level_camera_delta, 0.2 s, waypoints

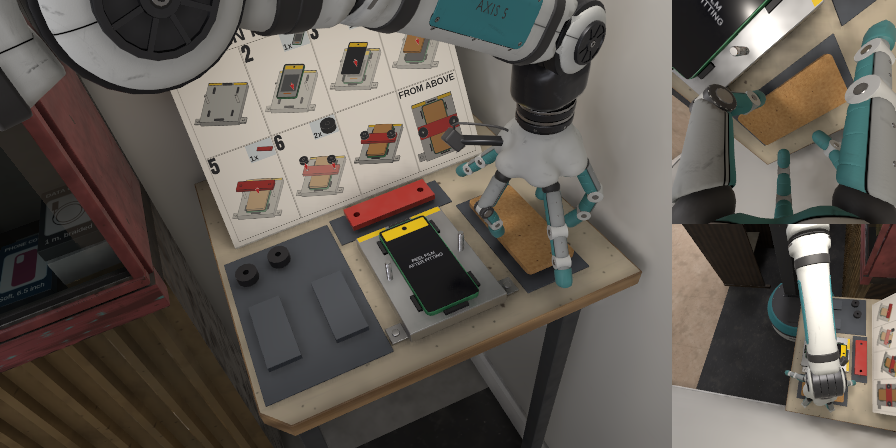R 168 523 486, 0 100 0, 93 0 36, 78, tips 0 -47 146, 109 -36 132, 28 38 147, -28 38 147, -113 -37 129. Camera 575, -12 71 69, 99 17 0

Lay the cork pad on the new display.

R500521500500500499501t500500500i504499496m500500500r501500500l501501501
